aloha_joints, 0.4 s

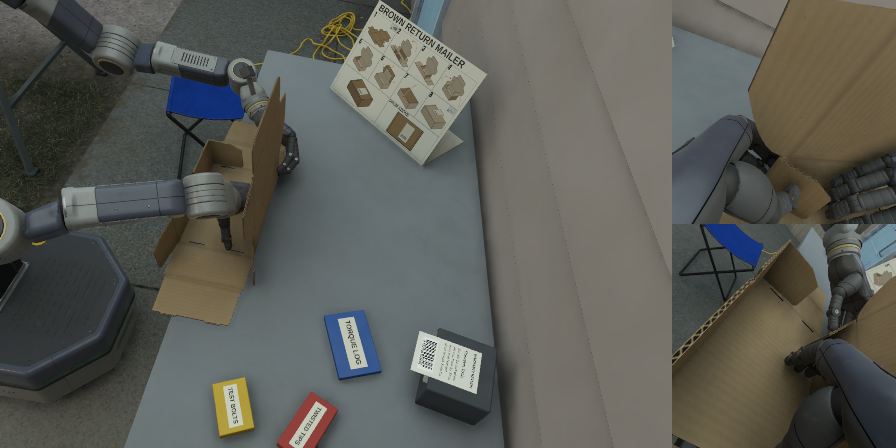R joints 15 68 -68 42 93 -65 -74, 632 -44 834, 15 1 -99, 5 100 1, 96, tips 15 -12 122, 21 106 124, 4 106 125, -12 107 122, -28 104 103. L joints 24 46 -35 47 90 -51 -2, 677 98 871, 0 -90 -43, -100 0 0, 16, tips 15 -34 122, 21 -63 124, 4 -67 124, -13 -64 122, -27 -67 109. Torso joints 539. Base. Camera 793 -675 1663, 4 63 -77, 98 12 15
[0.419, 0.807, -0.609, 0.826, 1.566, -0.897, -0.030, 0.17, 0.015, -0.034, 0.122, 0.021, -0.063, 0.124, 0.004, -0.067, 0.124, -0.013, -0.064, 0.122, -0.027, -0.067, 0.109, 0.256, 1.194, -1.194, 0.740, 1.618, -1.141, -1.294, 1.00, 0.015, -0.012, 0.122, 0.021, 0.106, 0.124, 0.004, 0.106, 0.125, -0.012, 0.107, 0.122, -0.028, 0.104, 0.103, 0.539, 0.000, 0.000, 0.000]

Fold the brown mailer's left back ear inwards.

[0.421, 0.762, -0.620, 0.898, 1.512, -0.805, 0.053, 0.00, 0.016, -0.044, 0.120, 0.021, -0.054, 0.122, 0.004, -0.062, 0.123, -0.013, -0.060, 0.120, -0.027, -0.062, 0.109, 0.239, 1.183, -1.197, 0.705, 1.621, -1.141, -1.318, 0.92, 0.015, -0.007, 0.123, 0.022, 0.106, 0.124, 0.006, 0.106, 0.127, -0.012, 0.107, 0.122, -0.028, 0.104, 0.102, 0.538, 0.000, 0.000, 0.000]
